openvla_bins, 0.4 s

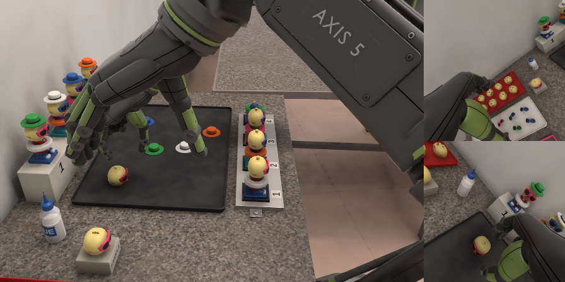R -179 17 808, 1 84 54, -96 16 -23, 52, tips 15 13 124, 24 80 125, 6 80 125, -10 40 66, -21 39 60. L -73 4 419, 0 84 54, 100 4 -7, 96, tips 15 12 123, 21 -106 124, 4 -106 125, -13 -107 122, -28 -104 102. Base. Camera 530, 0 -84 -54

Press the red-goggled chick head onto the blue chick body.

113 139 125 128 142 135 139 128 128 128 128 128 128 128 128 128 128 128 128 128 128 128 128 128 128 128 128 128 255 128 128 128 128 128 128 128 128 128 128 128 128 128 128 128 128 128 128
